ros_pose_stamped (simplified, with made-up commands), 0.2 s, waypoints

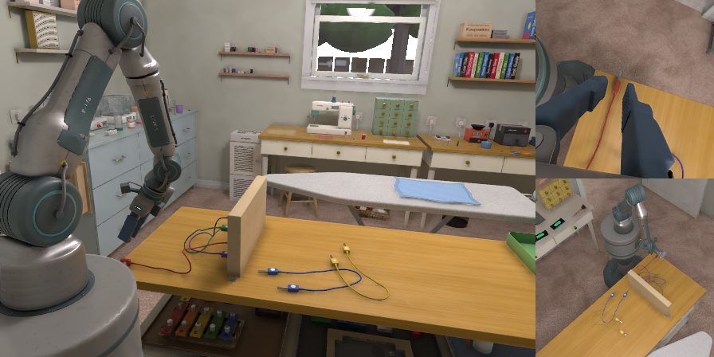R 367 -123 886, 19 46 -87, 92 -39 0, 28. Base. Camera -684 -257 1382, 92 -24 -30, -24 -97 4
pose: {position: {x: 0.3674, y: -0.1234, z: 0.8856}, orientation: {x: -0.806, y: -0.533, z: -0.213, w: 0.143}}
gripper: {position: 0.0278}
base: {forward: 0.0000, left: 0.0000, turn_left: 0.000}

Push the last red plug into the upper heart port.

pose: {position: {x: 0.3675, y: -0.1163, z: 0.8588}, orientation: {x: -0.796, y: -0.528, z: -0.247, w: 0.161}}
base: {forward: -0.0001, left: -0.0001, turn_left: 0.000}
